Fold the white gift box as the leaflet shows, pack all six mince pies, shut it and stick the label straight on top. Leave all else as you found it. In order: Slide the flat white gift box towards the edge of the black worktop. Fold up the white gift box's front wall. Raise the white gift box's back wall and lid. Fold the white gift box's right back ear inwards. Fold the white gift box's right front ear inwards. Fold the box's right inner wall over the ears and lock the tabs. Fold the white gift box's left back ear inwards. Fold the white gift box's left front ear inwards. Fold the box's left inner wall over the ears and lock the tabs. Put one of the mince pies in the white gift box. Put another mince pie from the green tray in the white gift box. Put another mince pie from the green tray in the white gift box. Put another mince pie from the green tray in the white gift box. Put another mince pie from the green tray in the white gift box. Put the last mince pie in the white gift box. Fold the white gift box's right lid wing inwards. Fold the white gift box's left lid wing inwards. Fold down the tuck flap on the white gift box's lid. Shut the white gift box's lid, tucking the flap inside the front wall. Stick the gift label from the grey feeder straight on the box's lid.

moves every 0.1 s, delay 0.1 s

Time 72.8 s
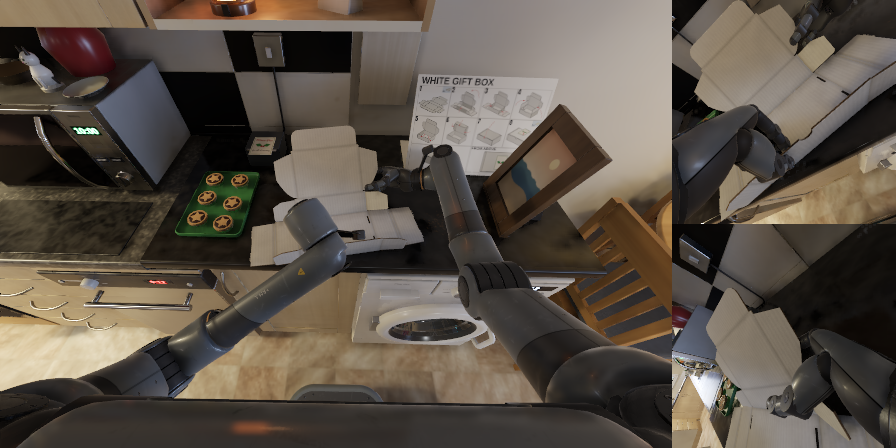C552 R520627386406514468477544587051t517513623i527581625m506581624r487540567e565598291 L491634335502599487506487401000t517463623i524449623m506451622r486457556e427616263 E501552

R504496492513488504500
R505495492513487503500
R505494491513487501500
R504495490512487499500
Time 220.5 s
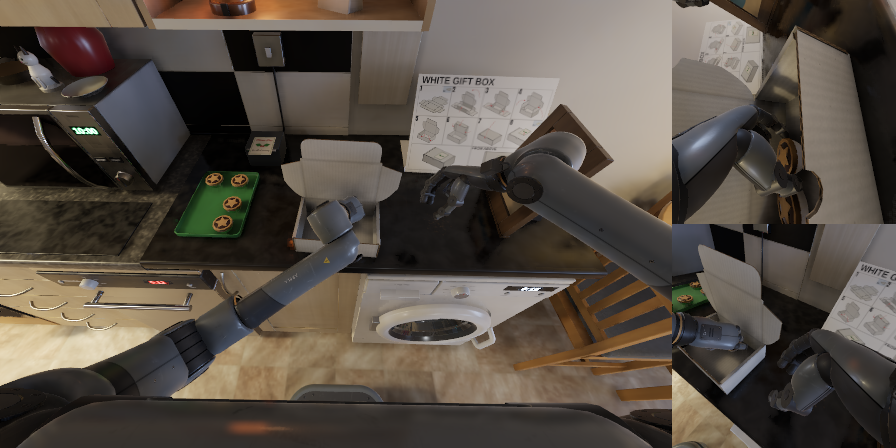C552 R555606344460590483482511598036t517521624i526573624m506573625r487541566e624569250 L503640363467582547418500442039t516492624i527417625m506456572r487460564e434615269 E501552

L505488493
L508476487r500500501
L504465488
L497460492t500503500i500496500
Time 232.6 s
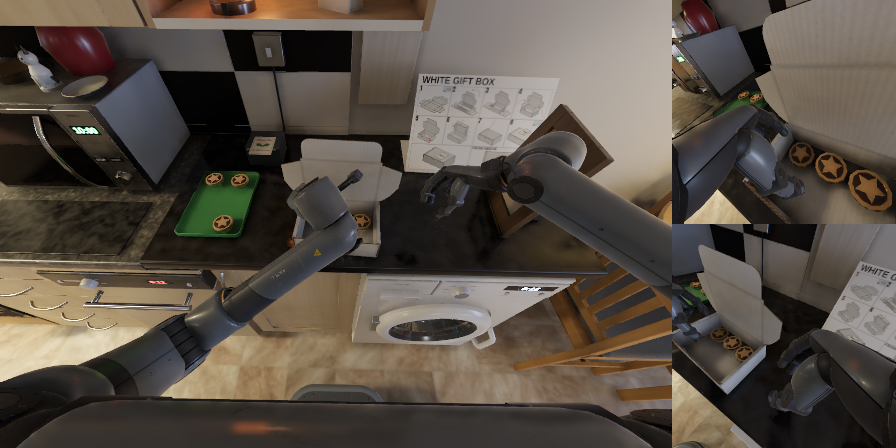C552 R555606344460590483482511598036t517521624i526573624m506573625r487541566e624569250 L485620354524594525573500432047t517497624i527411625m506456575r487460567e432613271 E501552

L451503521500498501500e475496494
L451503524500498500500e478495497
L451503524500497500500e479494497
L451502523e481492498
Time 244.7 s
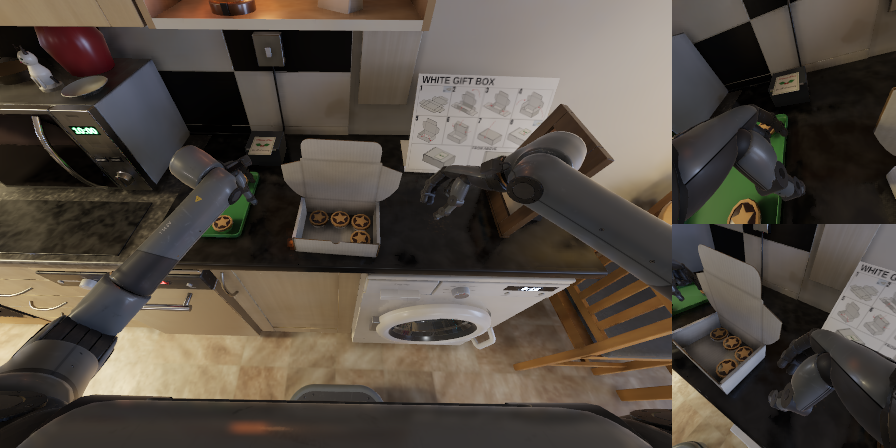C552 R555606344460590483482511598036t517521624i526573624m506573625r487541566e624569250 L436625380529595511540499408047t517497624i527411625m506456575r487460566e401600268 E501552

L469505542501481501500
L469505542501480502500
L476504533501484502500
L488502519501491501500
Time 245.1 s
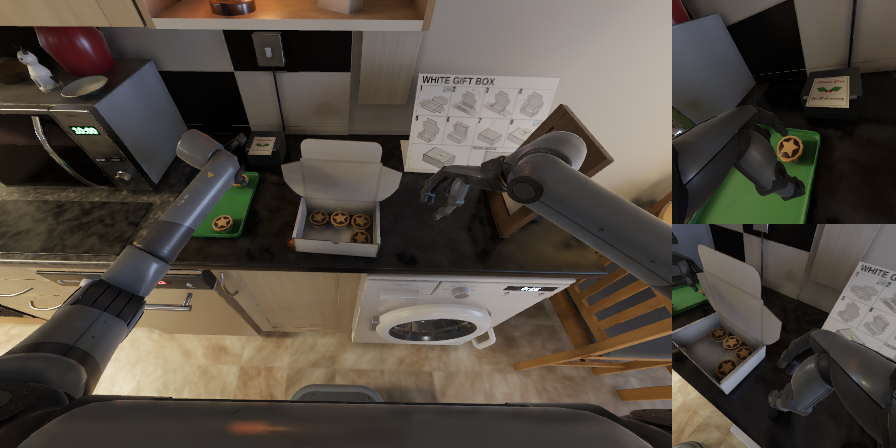C552 R555606344460590483482511598036t517521624i526573624m506573625r487541566e624569250 L421628398523596518565499424047t517497624i527411625m506456575r487460566e409597282 E501552

L496501508
hold
hold
hold
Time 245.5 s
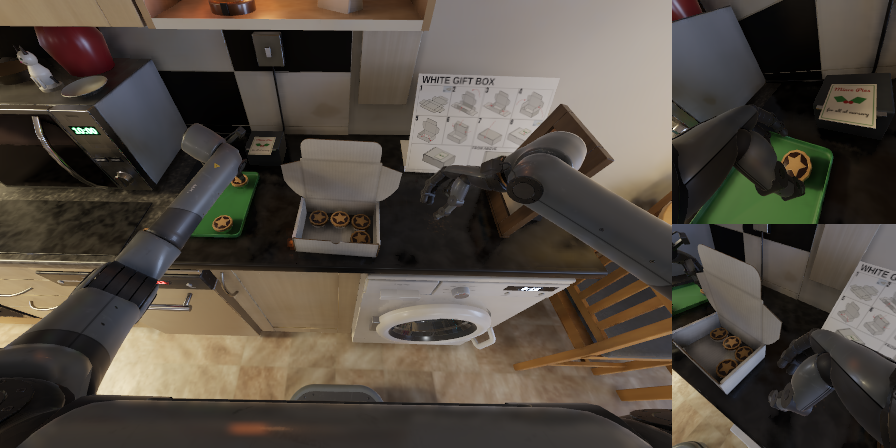C552 R555606344460590483482511598036t517521624i526573624m506573625r487541566e624569250 L418629403521596520571499429047t517497624i527411625m506456575r487460566e412595286 E501552

L500500500
L500508500
L500521501
L500528501e503503499
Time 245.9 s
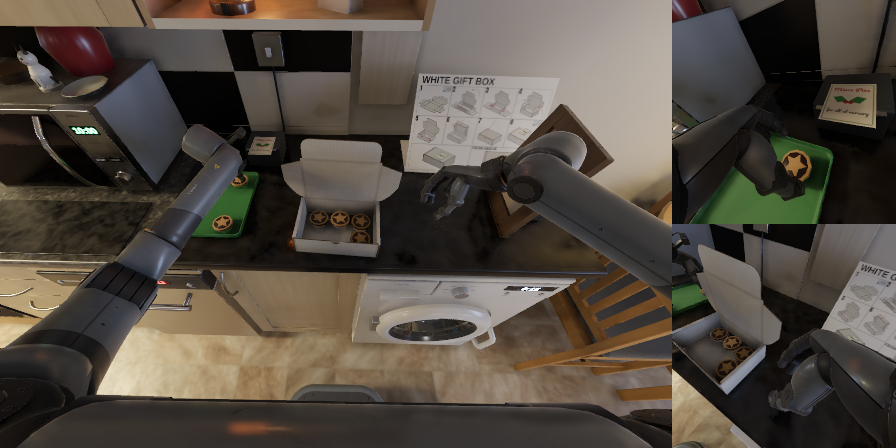C552 R555606344460590483482511598036t517521624i526573624m506573625r487541566e624569250 L418630403521596521571500429047t517497624i527411625m506456575r487460566e412595286 E501552

L500525501
L500516500
L500506500
hold
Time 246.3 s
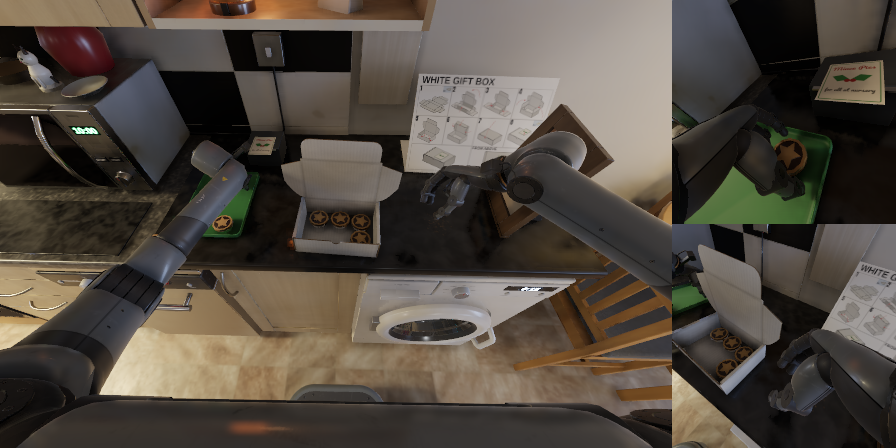C553 R555606344460590483482511598036t517521624i526573624m506573625r487541566e624569250 L418640404521596520571500429047t517497624i527411625m506456575r487460566e414596285 E501552

hold
L500500500t500497500i499506500
hold
Lt500497500i499506500
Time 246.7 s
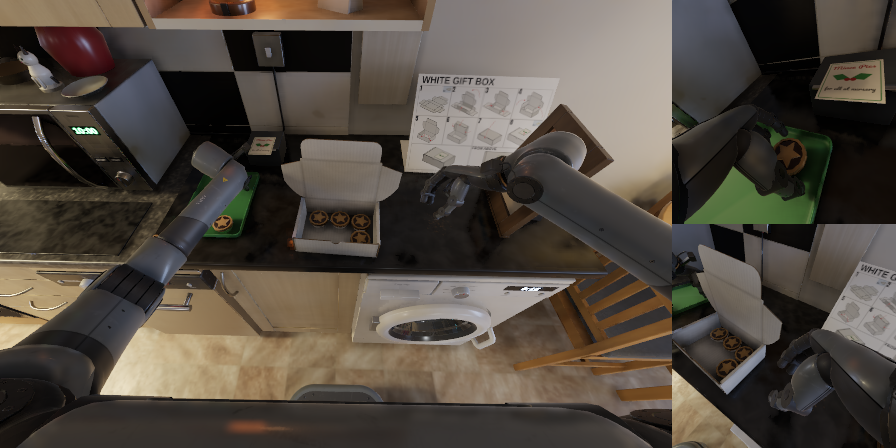C552 R555606344460590483482511598036t517521624i526573624m506573625r487541566e624569250 L418640404521596521571500429046t517496624i527412625m506456575r487460566e414596286 E501552

Lt500497500i500505500
Li500505500
Lt500498500i500505500
Lt500498500i500505500
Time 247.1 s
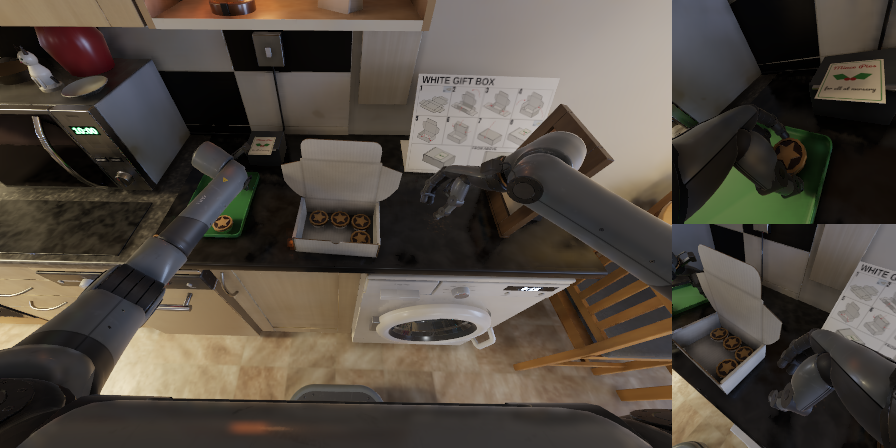C552 R555606344460590483482511598036t517521624i526573624m506573625r487541566e624569250 L418640404521596521571500429038t517493624i527420625m506456575r487460566e414596286 E501552

Lt500498500i500505500
Lt500501500i500501500
Lt500498500i500503500m500500499r500500499
Lt500497500i500502500m500500497r500500497
Lt500496500i500503500
Lt500496500i500504500m500500497r500500497
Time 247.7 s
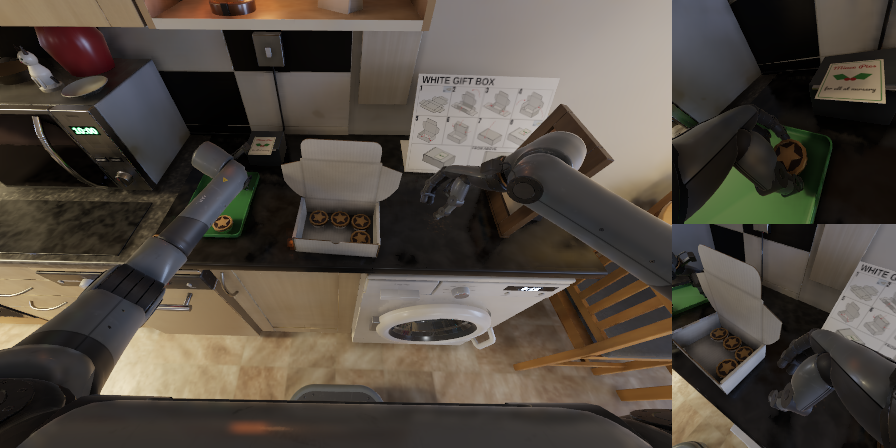C552 R555606344460590483482511598036t517521624i526573624m506573625r487541566e624569250 L418640404521596521571500429035t517492624i526424625m506456573r487460565e414596286 E501552

Lm500500497
Lt501495500r500499498
L501489499i500504499
L502469497500501500500
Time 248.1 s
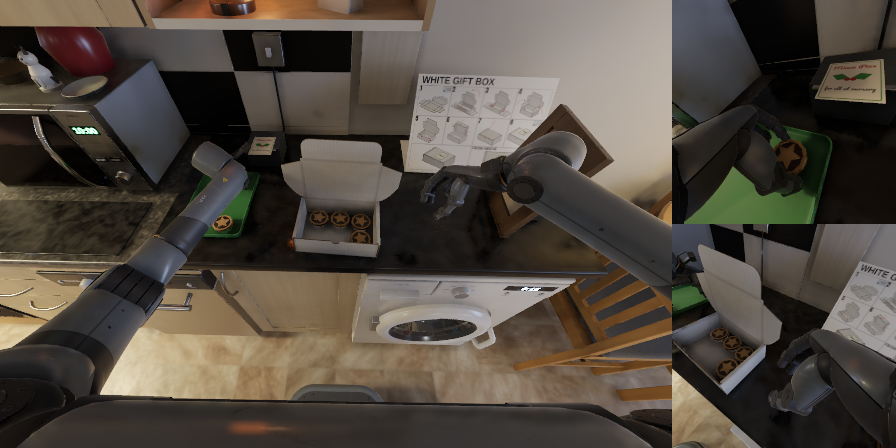C552 R555606344460590483482511598036t517521624i526573624m506573625r487541566e624569250 L418640404521596521571500429034t517491624i526425625m506456570r487459562e414596286 E501552

L507461490500505500500
L515470479500511500500
L521482471500516500500
L524488467499519500500
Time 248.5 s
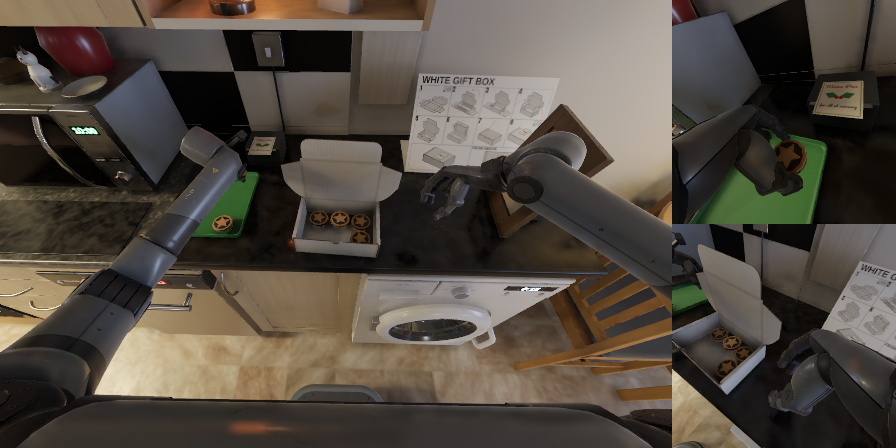C553 R555606344460590483482511598036t517521624i526573624m506573625r487541566e624569250 L421627399522596519565500424033t517490624i526425625m506456569r487459561e409596282 E501552

L526491467499519500500e481503477
L528491468499519500500
L531492468499520499500
L532491470499520499500
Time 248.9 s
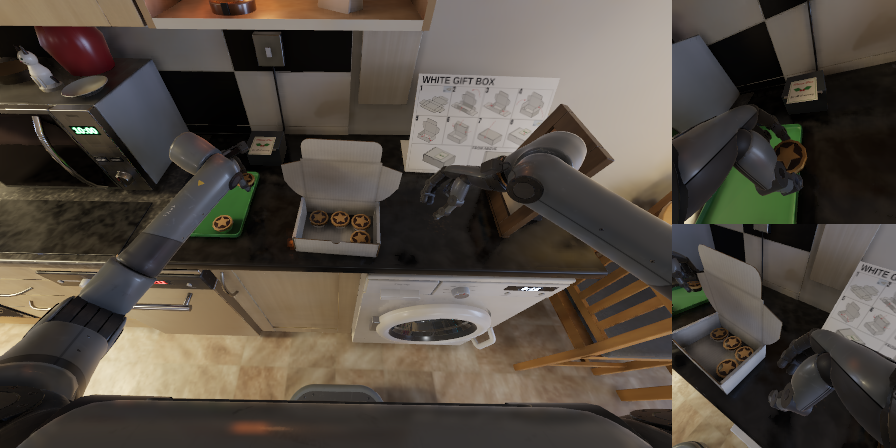C552 R555606344460590483482511598036t517521624i526573624m506573625r487541566e624569250 L433622385526596512542501409033t517490624i526425625m506456569r487459561e402598272 E501552

L533491471499520499500
L533492471500520500500
L534492471500520500500
L534492471499520499500
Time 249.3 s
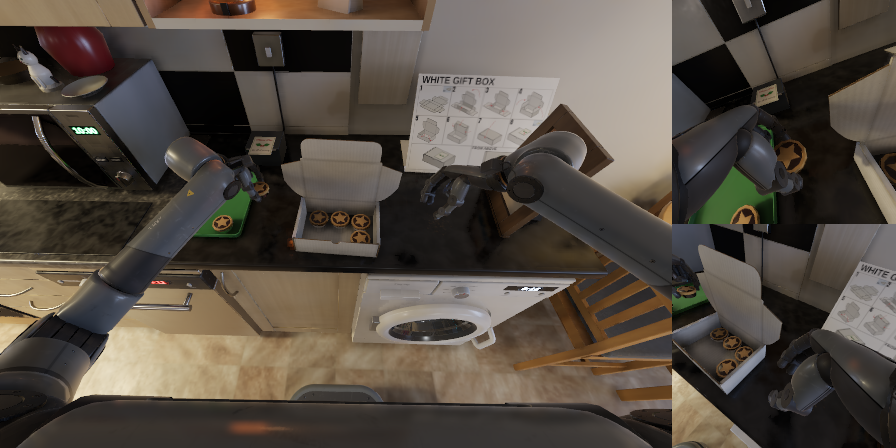C552 R555606344460590483482511598036t517521624i526573624m506573625r487541566e624569250 L447619372528596504513501401032t517490624i526426625m506456569r487459561e398598266 E501552

L534493472499520499500
L535494474499520499500t500496500i500504500
L537495477499519500500
L538497481500519500500
